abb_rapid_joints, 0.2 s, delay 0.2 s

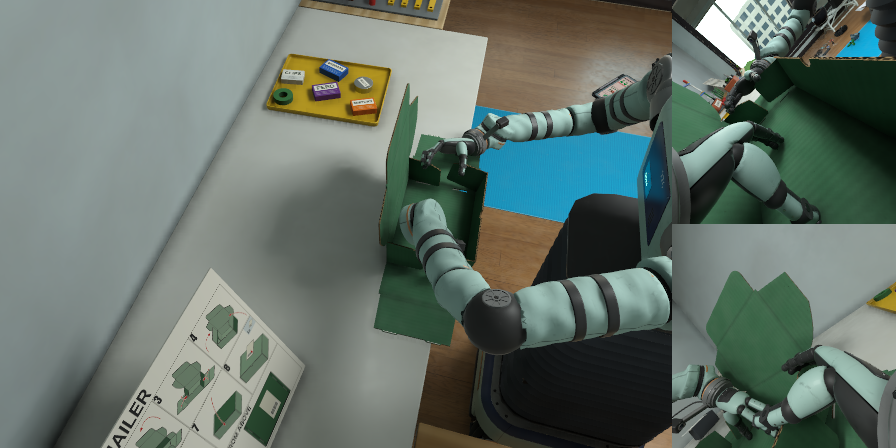R joints 13 38 -20 106 136 -28 2, 469 -115 883, 0 100 2, 100 0 9, 66, tips 16 5 106, 17 81 106, 5 86 105. L joints 86 47 -90 94 119 -40 -28, 482 27 813, 1 -3 -100, -3 100 -3, 81, tips 13 10 103, 18 -89 104, 3 -90 105. Torso joints 202. Base. Camera 485 774 1812, 15 -58 -80, -96 -27 1
T_ROB_R: MoveAbsJ [12.6,37.6,-19.5,105.7,136.3,-28.4,1.7], vmax, fine, tool0;
T_ROB_R: g_MoveTo 66.0;
T_ROB_R: Set_thumb [15.8,5.1,106.4];
T_ROB_R: Set_index [17.4,81.3,105.9];
T_ROB_R: Set_middle [5.0,86.0,105.2];
T_ROB_L: MoveAbsJ [85.9,47.1,-90.2,94.4,118.6,-39.5,-27.9], vmax, fine, tool0;
T_ROB_L: g_MoveTo 80.6;
T_ROB_L: Set_thumb [12.9,9.6,102.5];
T_ROB_L: Set_index [17.9,-89.0,104.2];
T_ROB_L: Set_middle [3.4,-89.9,104.9];
Set_torso [201.5];
Set_base [0.0,0.0,0.0];

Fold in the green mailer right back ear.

T_ROB_R: MoveAbsJ [12.2,36.1,-18.8,104.0,137.1,-30.6,0.4], vmax, fine, tool0;
T_ROB_R: g_MoveTo 80.6;
T_ROB_R: Set_thumb [12.8,-9.4,103.5];
T_ROB_R: Set_index [17.4,88.7,104.6];
T_ROB_R: Set_middle [3.5,89.3,104.8];
T_ROB_L: MoveAbsJ [85.6,46.4,-90.7,93.5,118.5,-39.8,-28.0], vmax, fine, tool0;
T_ROB_L: g_MoveTo 71.0;
T_ROB_L: Set_thumb [13.2,5.8,103.3];
T_ROB_L: Set_index [17.5,-89.5,104.1];
T_ROB_L: Set_middle [3.4,-83.9,106.7];
Set_torso [200.7];
Set_base [0.1,0.0,0.0];
